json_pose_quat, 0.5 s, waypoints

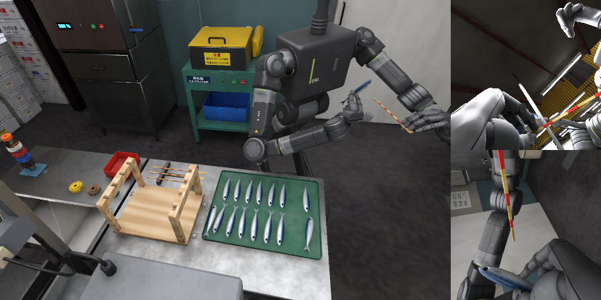R 209 46 303, -74 54 41, 16 73 -67, 8, tips 16 30 124, 16 61 126, 7 45 63, -10 43 56, -22 42 51. L 451 21 329, -39 -90 -17, 15 12 -98, 0, tips 16 -38 125, 27 -50 124, 5 -53 124, -11 -52 121, -27 -51 110. Base. Camera 834 -751 876, -69 26 -68, 41 91 -7
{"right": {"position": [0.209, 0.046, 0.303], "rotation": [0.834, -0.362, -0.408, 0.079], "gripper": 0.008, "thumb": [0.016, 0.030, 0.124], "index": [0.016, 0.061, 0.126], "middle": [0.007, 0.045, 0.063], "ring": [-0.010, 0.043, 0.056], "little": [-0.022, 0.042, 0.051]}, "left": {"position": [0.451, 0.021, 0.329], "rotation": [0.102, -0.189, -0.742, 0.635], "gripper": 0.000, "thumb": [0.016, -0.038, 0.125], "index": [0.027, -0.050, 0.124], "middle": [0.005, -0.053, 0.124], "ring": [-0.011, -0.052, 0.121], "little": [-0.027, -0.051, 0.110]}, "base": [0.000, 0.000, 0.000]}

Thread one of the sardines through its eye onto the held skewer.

{"right": {"position": [0.219, 0.050, 0.291], "rotation": [0.820, -0.386, -0.418, 0.063], "gripper": 0.000, "thumb": [0.017, 0.041, 0.121], "index": [0.018, 0.050, 0.123], "ring": [-0.010, 0.044, 0.056], "little": [-0.021, 0.042, 0.051]}, "left": {"position": [0.453, 0.019, 0.331], "rotation": [0.138, -0.136, -0.755, 0.627], "thumb": [0.018, -0.068, 0.111], "index": [0.020, -0.037, 0.118], "middle": [0.005, -0.051, 0.123], "ring": [-0.011, -0.046, 0.118]}}
